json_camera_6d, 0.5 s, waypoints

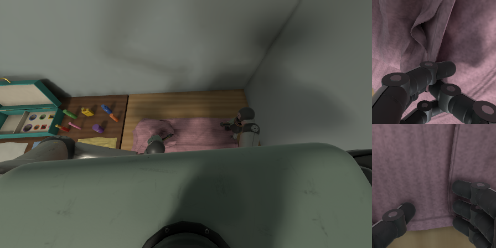R 290 53 810, 0 42 91, -5 -91 42, 40, tips 0 -30 145, 23 28 146, 0 28 146, -23 28 147. L -182 107 760, -23 -1 97, 46 88 11, 0, tips 0 3 142, 23 12 140, 0 -9 150, -23 10 141. Base. Head -4 66. Camera 788, 0 -41 -91
{"right": {"position": [0.290, 0.053, 0.810], "rotation": [-0.998, 0.051, -0.020, -0.055, -0.907, 0.417], "gripper": 0.040, "thumb": [0.000, -0.030, 0.145], "index": [0.023, 0.028, 0.146], "middle": [0.000, 0.028, 0.146], "ring": [-0.023, 0.028, 0.147]}, "left": {"position": [-0.182, 0.107, 0.760], "rotation": [0.859, -0.472, 0.199, 0.458, 0.882, 0.113], "gripper": 0.000, "thumb": [0.000, 0.003, 0.142], "index": [0.023, 0.012, 0.140], "middle": [0.000, -0.009, 0.150], "ring": [-0.023, 0.010, 0.141]}, "base": [0.000, 0.000, 0.000], "head": [-0.070, 1.151]}

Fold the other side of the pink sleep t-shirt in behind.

{"right": {"position": [0.290, 0.053, 0.810], "rotation": [-0.998, 0.051, -0.020, -0.055, -0.907, 0.417], "gripper": 0.041, "thumb": [0.000, -0.030, 0.145], "index": [0.023, 0.028, 0.147], "middle": [0.000, 0.029, 0.147], "ring": [-0.023, 0.028, 0.147]}, "left": {"position": [-0.183, 0.126, 0.754], "rotation": [0.856, -0.477, 0.200, 0.470, 0.879, 0.086], "gripper": 0.000, "thumb": [0.000, -0.014, 0.132], "index": [0.023, 0.013, 0.140], "middle": [0.000, 0.013, 0.140], "ring": [-0.023, 0.011, 0.141]}, "base": [0.000, 0.000, 0.000], "head": [-0.073, 1.150]}
